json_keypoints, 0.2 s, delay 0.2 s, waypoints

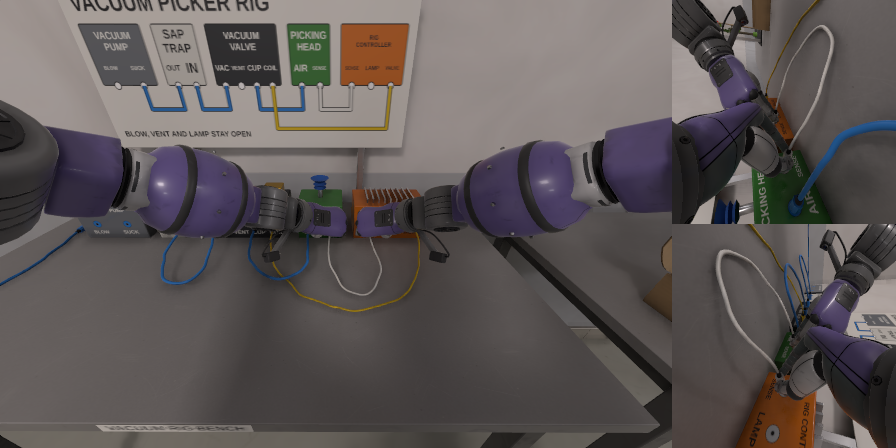R 724 -83 49, 76 0 -65, 0 100 0, 1, tips 14 36 124, 16 59 125, 7 45 63, -10 43 56. L 724 15 50, 76 0 -65, 0 100 -1, 2, tips 14 -35 124, 16 -58 124, 7 -45 64, -10 -43 57. Base. Head 0 31. Camera 216 0 379, 86 0 -52, 0 -100 0
{"right": {"points": [632.1, -82.8, 126.8, 723.8, -93.3, 49.4, 723.8, -72.1, 49.4], "thumb": [13.8, 35.8, 124.2], "index": [15.9, 59.1, 125.0], "middle": [6.6, 44.9, 63.3], "ring": [-10.3, 42.9, 56.5]}, "left": {"points": [632.6, 15.6, 127.0, 724.3, 26.1, 49.5, 724.3, 4.4, 49.6], "thumb": [13.9, -35.0, 124.0], "index": [16.1, -58.5, 124.5], "middle": [6.9, -44.8, 63.6], "ring": [-10.0, -42.8, 56.7]}, "base": [0.0, 0.0, 0.000], "head": [0.001, 0.541]}

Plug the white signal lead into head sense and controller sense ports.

{"right": {"points": [643.5, -81.3, 127.2, 735.0, -92.9, 49.7, 735.4, -72.9, 49.8], "thumb": [15.2, 42.5, 122.4], "index": [16.9, 53.3, 123.6], "middle": [6.4, 44.6, 63.4], "ring": [-10.3, 41.8, 56.7]}, "left": {"points": [642.9, 14.4, 127.4, 734.7, 25.5, 50.3, 735.1, 5.5, 50.4], "thumb": [15.1, -41.1, 122.4], "index": [16.9, -53.1, 122.7], "middle": [6.8, -44.9, 63.8], "ring": [-9.9, -41.6, 56.8]}, "base": [0.1, -0.3, 0.000], "head": [0.003, 0.549]}
